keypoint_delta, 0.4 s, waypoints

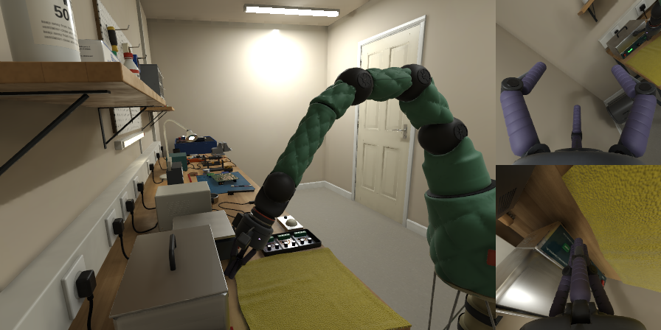R -61 389 555, -53 83 -16, 81 55 20, 2. L 521 -39 282, -99 7 -12, -10 29 95, 102. Camera 428, -1 21 98, 100 4 0

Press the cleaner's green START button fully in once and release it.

R495500501504502498496497496 L500500500
